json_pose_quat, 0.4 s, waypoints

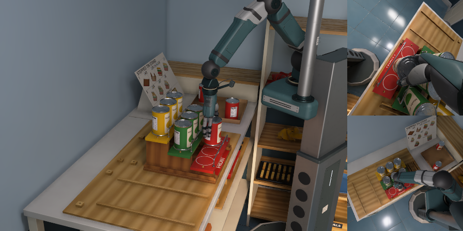R 210 404 211, 19 -58 -80, -26 75 -61, 82, tips 17 35 126, 24 131 109, 4 134 117. Base. Camera -896 1641 969, 68 -61 -41, -67 -75 1
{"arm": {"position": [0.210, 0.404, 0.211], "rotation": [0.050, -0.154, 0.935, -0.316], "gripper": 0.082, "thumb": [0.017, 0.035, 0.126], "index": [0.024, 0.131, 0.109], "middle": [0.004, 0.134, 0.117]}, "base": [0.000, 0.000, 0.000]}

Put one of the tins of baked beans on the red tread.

{"arm": {"position": [0.215, 0.407, 0.211], "rotation": [0.052, -0.154, 0.936, -0.312], "gripper": 0.067, "thumb": [0.020, 0.060, 0.118], "index": [0.023, 0.122, 0.116], "middle": [0.004, 0.133, 0.117]}, "base": [0.000, 0.000, 0.001]}
